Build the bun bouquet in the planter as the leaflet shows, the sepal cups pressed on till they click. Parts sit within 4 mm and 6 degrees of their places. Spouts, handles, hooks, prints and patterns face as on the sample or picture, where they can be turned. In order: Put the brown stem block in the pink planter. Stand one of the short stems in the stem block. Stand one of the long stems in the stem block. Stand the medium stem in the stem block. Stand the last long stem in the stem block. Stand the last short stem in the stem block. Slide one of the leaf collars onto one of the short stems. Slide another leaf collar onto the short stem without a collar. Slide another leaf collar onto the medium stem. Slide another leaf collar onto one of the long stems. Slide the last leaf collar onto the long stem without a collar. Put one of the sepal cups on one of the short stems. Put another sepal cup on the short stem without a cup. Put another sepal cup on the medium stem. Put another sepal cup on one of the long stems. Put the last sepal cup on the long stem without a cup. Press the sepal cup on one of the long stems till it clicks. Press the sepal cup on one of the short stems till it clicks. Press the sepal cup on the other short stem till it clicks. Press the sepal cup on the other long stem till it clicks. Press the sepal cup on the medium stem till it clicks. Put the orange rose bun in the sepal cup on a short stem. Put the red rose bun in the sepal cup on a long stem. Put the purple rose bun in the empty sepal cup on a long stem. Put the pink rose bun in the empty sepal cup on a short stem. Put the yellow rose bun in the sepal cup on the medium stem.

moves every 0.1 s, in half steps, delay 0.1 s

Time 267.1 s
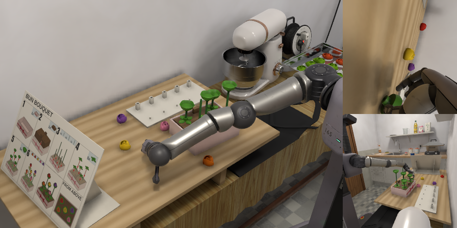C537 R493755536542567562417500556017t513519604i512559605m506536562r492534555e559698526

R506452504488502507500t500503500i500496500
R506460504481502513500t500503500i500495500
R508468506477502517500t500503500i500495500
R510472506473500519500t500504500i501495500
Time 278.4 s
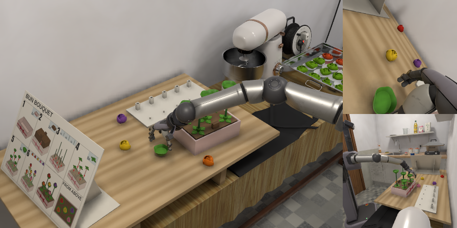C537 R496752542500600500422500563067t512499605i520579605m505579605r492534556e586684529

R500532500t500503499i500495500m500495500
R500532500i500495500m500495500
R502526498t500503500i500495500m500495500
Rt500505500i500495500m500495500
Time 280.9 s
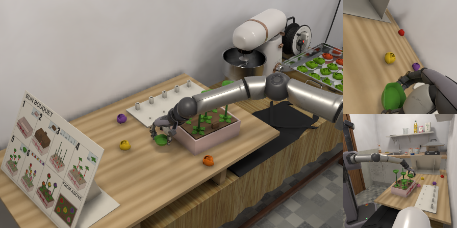C537 R498742544500600500415500553045t512509604i520566605m505567605r492535548e592677536

R561366523500456500500
R573372527500454500500e595470569
R583378532500454500500
R590384536500454500500
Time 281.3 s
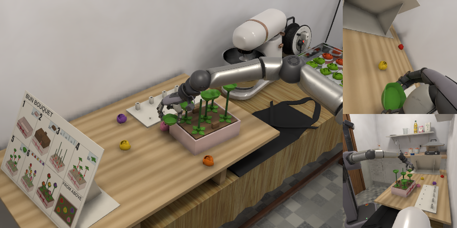C537 R507722548500600500405500531045t512509604i520566605m505567605r492536547e606671547

R596392539500456500500
R600400541500456500500
R592416538500460498500
R577438532500468498500
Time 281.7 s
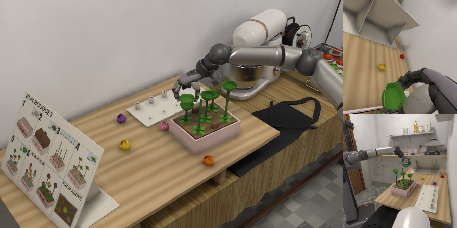C537 R522705554499600501400499507045t512509604i520566605m505567605r492536547e621670554

R551460520500478498500
R530478509
hold
hold
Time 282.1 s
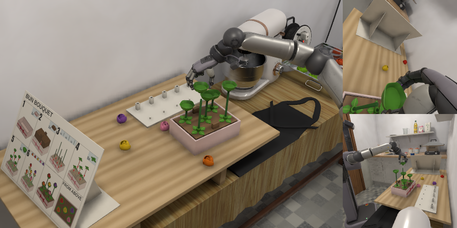C537 R530698558500600501400500494045t512509604i520566605m505567605r492536547e626671556

hold
hold
R502510496
R504522494500500502500
R506532492
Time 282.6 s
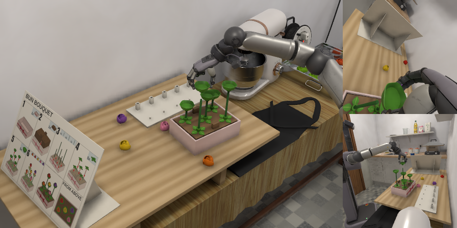C537 R531699558500600500400500494045t512509604i520566605m505567605r492536547e626671556

R506534492
R506530492502500502500
R504522496
R500514496
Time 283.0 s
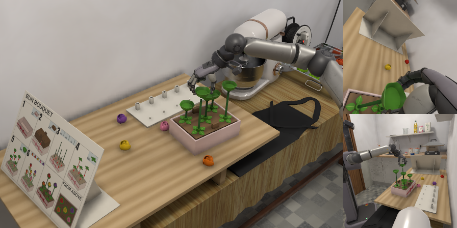C537 R532704557499600501400499494045t512509604i520566605m505567605r492536547e628674557

R498508500
hold
R498504500
R498504500
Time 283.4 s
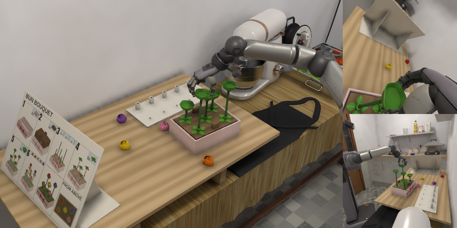C537 R531706557498600501400498494045t512509604i520566605m505567605r492536547e628674557

R496506502
R498508500
R500510498
R500510498
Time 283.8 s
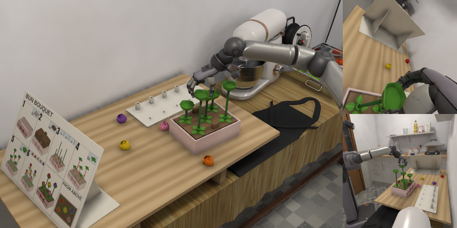C537 R531707557498600501400498494045t512509604i520566605m505567605r492536547e628674557

R500508498
hold
R500502498
hold
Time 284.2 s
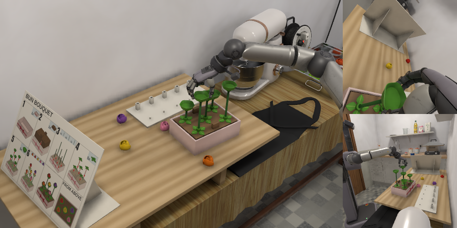C537 R531708557498600501400498494045t512509604i520566605m505567605r492536547e628674557

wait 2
Rt500505500i500498500m500497500
R500496498t500499500i500499500m500499500
R500492498t500498500i500502500m500501500
R500490498t500498500i500503500m500503500
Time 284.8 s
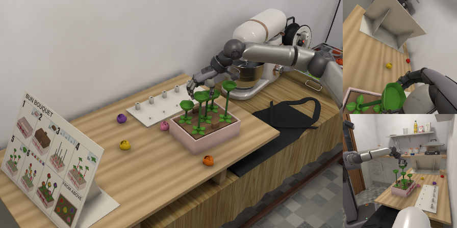C537 R531708557498600501400498494047t512507604i520567605m505567605r492536547e628674557

R500484498t500497500i500504500m500504500
R500480498t500493500i500509500m500509500r500499502
R500474498t500490500i500512500m500512500r500499504
R502474498t500493500i500510500r500498505
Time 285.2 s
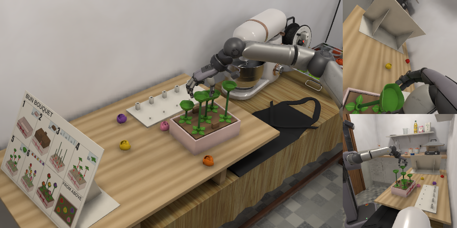C537 R530706558498600501400498494060t512502605i520574606m505574606r492535548e628673556

R502480498r500499505
Rr500500504
hold
R500498498
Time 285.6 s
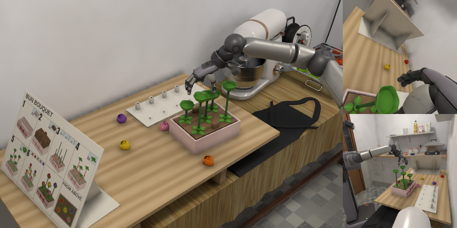C537 R531704557498600501400498494073t512497604i520582605m505581605r492534554e627673556

Rr500500501
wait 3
R500500498
hold
hold
Rt505503501i500502499
R500498498t528519500i501511497m500508500r500499506
Rt546542489i502527487m500521497r498507528
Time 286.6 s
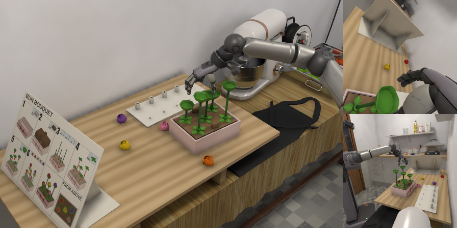C537 R530704557498600501400498494072t515498605i520583605m505582606r492534556e627673556

Rt543561473i502532480m499538487r495542544
Rt515568461i501524483m499534485r492579526
Rt489554466m499524484r495579497
Ri500506493m499510491
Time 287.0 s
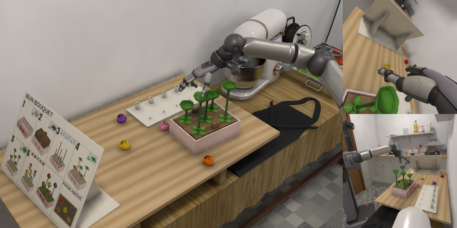C537 R530704557498600501400498494040t564566575i522616586m504621593r485590601e627673556

Rt489512493i499500500m499503497
Rt496496504i495483514m499482512r501497502
Rt495482510i492454525m499443517r502463517
Rt487470510i493431519m501417490r505426503
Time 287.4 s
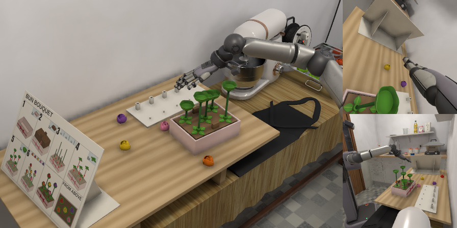C537 R530704557498600501400498494017t548583566i519609593m503616596r485615587e627673556

Rt477463502i497443508m502433465r506426471
Rt477469496i500468499m502467463r504454458
Rt484479495r502486470
Rt491491497i500497499m500498494
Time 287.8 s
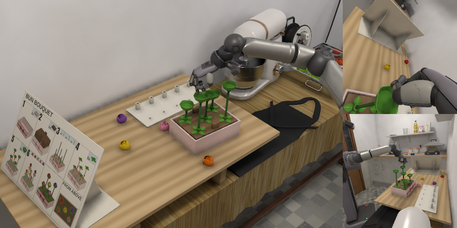C537 R530704558498600501400498494000t525545570i514546606m505538569r491535564e627673556

Rt497497499m500499495r500500495
R506498502t497497499i501495499
R516496509500500502500
R535494522500504506500i501496499
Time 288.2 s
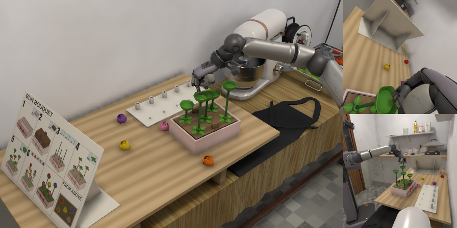C537 R531704558498600501400498494000t519538568i514543605m505536563r491534556e628673557

R558492539500506510500i500498500
R582490554499508514500
R595490567499510518500
R601490569499510518500
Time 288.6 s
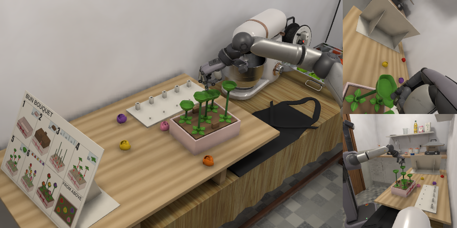C537 R540703564493600501400493497000t518537568i515539604m505536563r491534556e640680559

R599490567499510518500
R585492558499508514500
R566492545500508510500
R543494528500504506500
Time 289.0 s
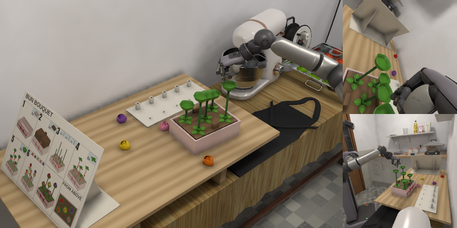C537 R554701575483599501401483503000t518537568i515539604m505536562r491534556e652690559

hold
hold
R502498500
hold
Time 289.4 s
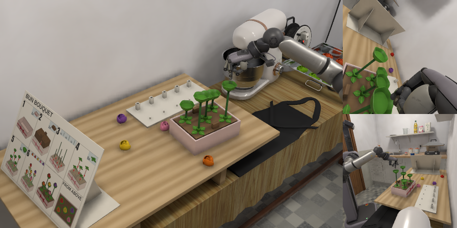C537 R558701578481598501402481504000t518537568i515539604m505536562r491534556e654692558

hold
R500506496500502500500
R500514496
R500528496e512500499
R500538496e516504497
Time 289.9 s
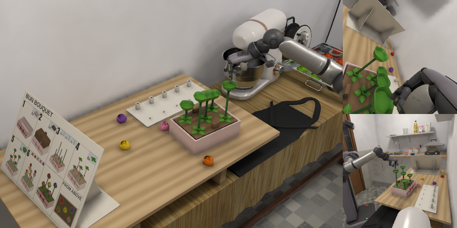C537 R558703578481598501402481505000t518537568i515539604m505536562r491534556e655693558

R500538496
R498532496
R498526498
R498522498
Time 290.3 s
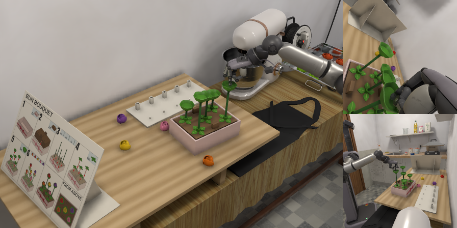C537 R558709577481598501402481505000t518537568i515539604m505536562r491534556e657693558

R500520498
R500524498498500500500
R500528500
R500530502
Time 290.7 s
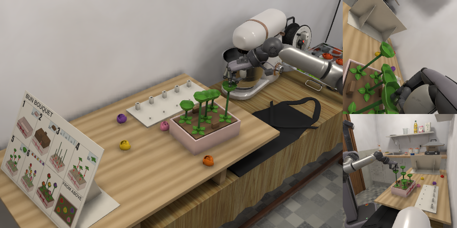C537 R558709577479598501402479505000t518537568i515538604m505536562r491534556e657694558

R500530502
Ri500503501
Ri500502501
hold
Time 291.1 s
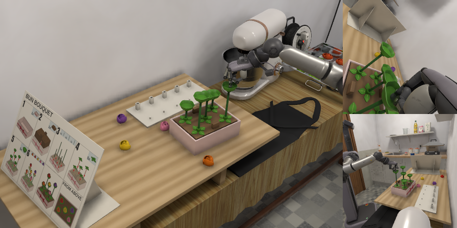C537 R558709577479598500402479505000t518537568i515538604m505536562r491534556e658694557

hold
R498516502i499503501
R498502502i499504501
R498488502
R498474502
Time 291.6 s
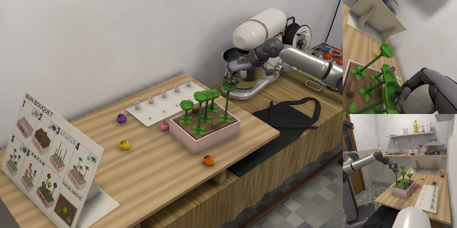C537 R558709577480598500402480505000t518537568i514540604m505536562r491534556e657694558

R496456504i499504501
R492444508i499503501
R477456527i500502501
R460478546i500501500
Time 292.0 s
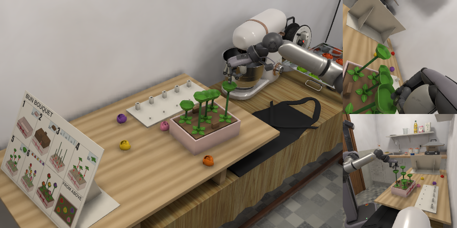C537 R558703578481598500402481505000t518537568i514541605m505536562r491534556e654691558

R447516564i500499500
R445550567
R453582560
R466596544
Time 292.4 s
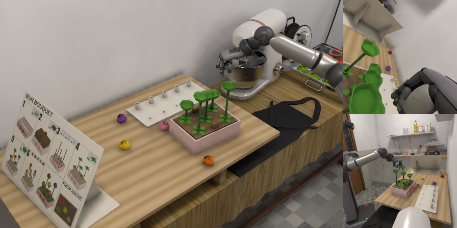C537 R550706588481598500402481505000t518537568i514541605m505536562r491534556e645685559

R481590527
R491570514
R498542504
hold
